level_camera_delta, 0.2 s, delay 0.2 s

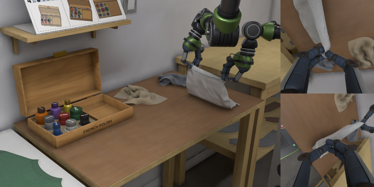R 380 544 1472, -41 81 42, -32 -56 77, 0, tips 0 -1 140, 12 5 144, -12 7 146. L 247 545 1632, 4 99 14, -92 9 -37, 0, tips 0 3 140, 12 -7 144, -12 -6 144. Base. Camera 1527, 0 39 92, 100 -1 0

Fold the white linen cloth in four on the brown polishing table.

R464539466472522510500t500517488i500484491m500480489 L460539470493500502500t500484490i500516492m500516491 B500500500
